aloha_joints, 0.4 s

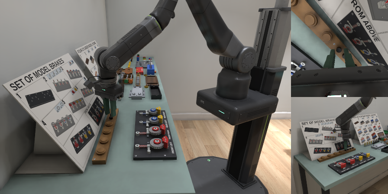R joints 2 55 70 0 55 -32, 651 -83 46, 0 0 -100, 50 -86 0, 23. Torso joints 472. Base. Camera 825 612 405, -40 -83 -38, -90 43 0
[0.030, 0.966, 1.216, -0.001, 0.959, -0.557, 0.21, 0.472, 0.000, 0.000, 0.000]

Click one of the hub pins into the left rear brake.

[0.030, 0.990, 1.222, -0.001, 0.928, -0.557, 0.21, 0.472, 0.000, 0.000, 0.000]
